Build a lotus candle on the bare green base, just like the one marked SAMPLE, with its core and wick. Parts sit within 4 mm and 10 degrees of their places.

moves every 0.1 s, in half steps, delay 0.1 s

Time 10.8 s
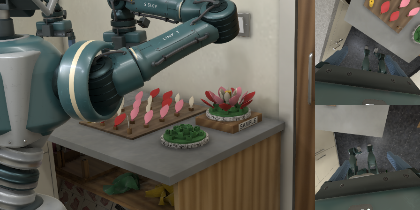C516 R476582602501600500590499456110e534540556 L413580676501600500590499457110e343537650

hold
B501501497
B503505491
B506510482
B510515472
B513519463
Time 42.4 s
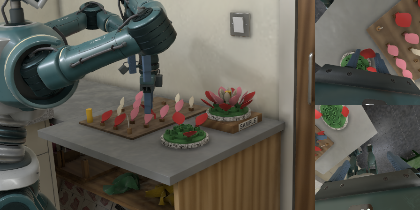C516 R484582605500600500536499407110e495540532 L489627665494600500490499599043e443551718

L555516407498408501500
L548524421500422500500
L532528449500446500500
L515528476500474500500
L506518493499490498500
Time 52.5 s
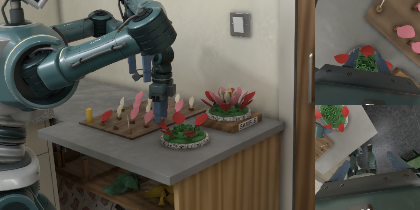C516 R484582605500600500536500407110e495540532 L495629668493600503541500591050e445555716

L437426555501576502500
L416446573502594504500
L407466581502604504500e403482572
L402484585503606503508e389492570
L400498584503606503500
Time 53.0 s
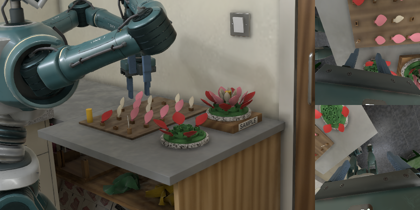C516 R484582605500600500536500407110e495540532 L473616687498599510596499528054e422549734

L402510584503606503500
L403522583503606501500
L412538572503598501500
L430556558504584500500
L454560538503560501500
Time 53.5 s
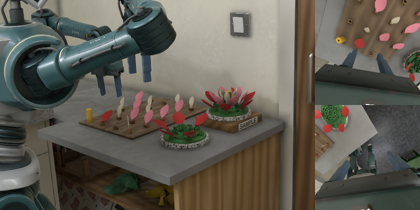C516 R484582605500600500536500407110e495540532 L449623707509599511580500440058e384560745

L480548518500532500500
L494530505500512500500
hold
hold
hold
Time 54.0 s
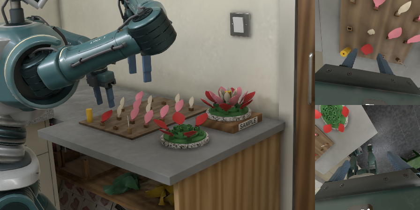C516 R484582605500600500536500407110e495540532 L446631710510599510571500429058e378563745

L497518499
L497536499500498500500
L497544499e513502499
L497542499
L500532500
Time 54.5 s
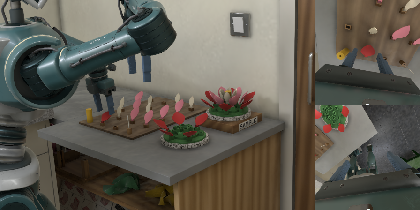C516 R484582605500600500536499407110e495540532 L446639710510599510571500430058e381564745

L500522500500500500481
L500512500
L500504500
hold
hold
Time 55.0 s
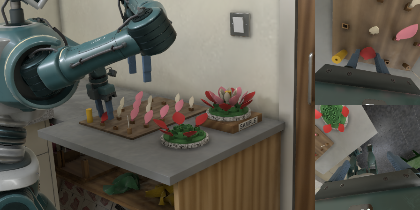C516 R484582605500600500536499407110e495540532 L446642710510599510571500430043e382564745

hold
L500496500
L500484500
L504470498
L519450489500506500500
L540436476502514499500
L571442457502524499500
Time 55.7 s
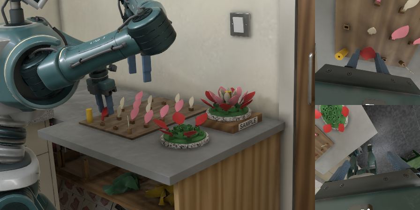C516 R484582605500600500536499407110e495540532 L447636709511599510570500429043e382563745

L596456441502534499500
L608470434502540499500e631464474
L611482430499540498500e622468465
L611490430498542496500
L611496430500542496500
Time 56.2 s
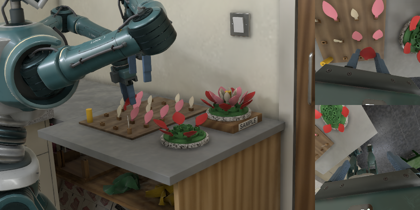C516 R484582605500600500536499407110e495540532 L475624691514599507541501409043e418553737

L613500430500542496500
L613502430500542496500
L613504430498542496500
L614508431498542496500
L612512432500542496500
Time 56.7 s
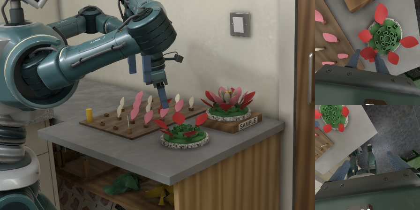C516 R484582605500600500536499407110e495540532 L506624671518598500502500400043e444557718

L610518433499540494500
L599526438498536495500
L583534450498530496500
L555536471501518497500
L526532490501508497500
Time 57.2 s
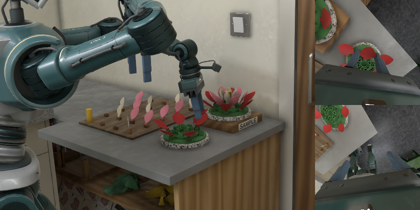C516 R484582605500600500536499407110e495540532 L532630655518598493470499405043e458566695

L509520500
hold
hold
hold
L499506503502500499500
L497512503
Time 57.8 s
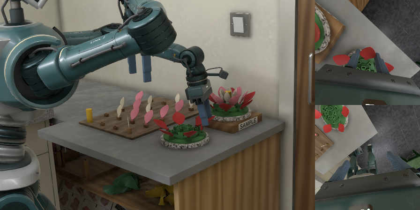C516 R484582605500600500536499407110e495540532 L534634654519598493468499405043e459568694

L498516501502500499500
L500518500
L500518500
L501514502
L501508502
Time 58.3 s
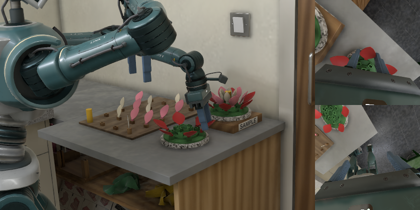C516 R484582605500600500536499407110e495540532 L533638654520598494468501405043e459570694

hold
hold
L501502502501500502510
L499502503501500502507
hold
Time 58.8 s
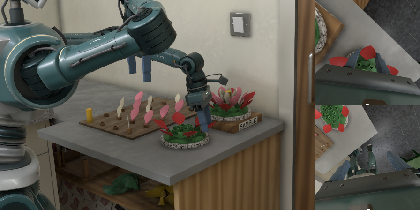C516 R484582605500600500536499407110e495540532 L533639655519598494468501405051e459570694

hold
L501490497
L501478497
L487462506500496500500
Re500500500 L465450520501486502500e483456540
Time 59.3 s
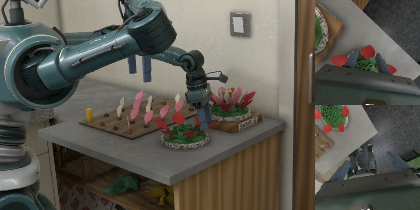C516 R484582605500600500536500407110e495540532 L532634655520598495469501405050e458567696

L446452546500472504500
L431466577501458508500
L430480604500448511500
L440490617499442513500
L454498623499442513500
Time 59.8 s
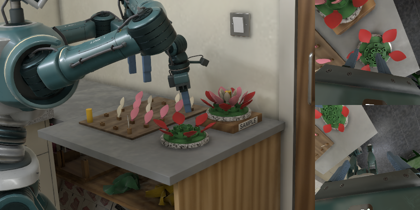C516 R484582605500600500536500407110e495540532 L516626676513599501509500400050e446558715

L468502628499442512500
L479504630496442511500
L487506628496442511500
L499510621495446509500e486506513
L509514608494454507500
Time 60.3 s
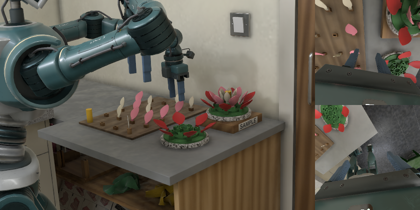C516 R484582605500600500536499407110e495540532 L511627711502600502559500419050e437560725

L512516585498468505500
L508518551499484503500
L504514524
hold
L501502502
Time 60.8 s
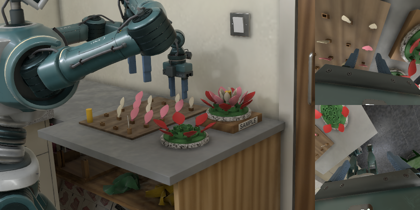C516 R484582605500600500536499407110e495540532 L513631724500600500571500429050e439563724

hold
hold
L499514498501498502500
L499528498
L499538498
L500538500
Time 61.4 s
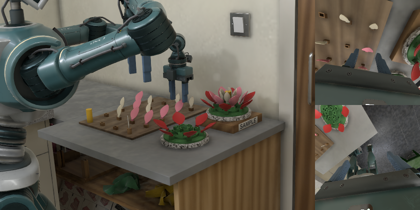C516 R484582605500600500536499407110e495540532 L513636724499600500571501430050e440566723

L500530500
L500518500500500500482
L500508500
hold
hold
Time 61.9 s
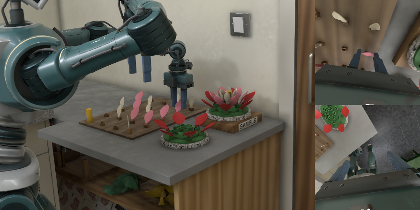C516 R484582605500600500536499407110e495540532 L513641724499600500571501430036e440568723

hold
L500492500
L500482500
L499468498500496500500
L498454496500486500500
L493440485502462499500
